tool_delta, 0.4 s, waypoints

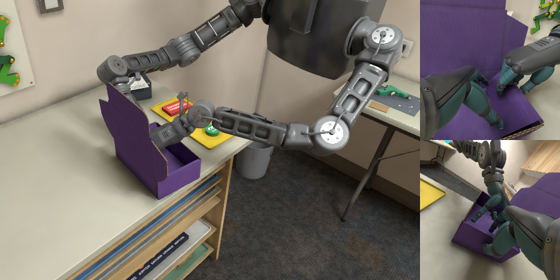R -174 701 898, 11 98 -18, 56 -21 -80, 17, tips 15 26 123, 15 73 125, 6 43 71, -10 40 63. L -143 711 857, -39 82 41, 74 2 67, 63, tips 15 6 125, 15 -100 125, 6 -44 75, -10 -41 66. Base. Camera 1577, 5 61 79, 100 -8 0

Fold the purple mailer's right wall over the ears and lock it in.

R500499501500500500483t501508499i501490499m500500499r500500500 L506501530500500501499t500500500i500500500m500500500r500500500 B500500500
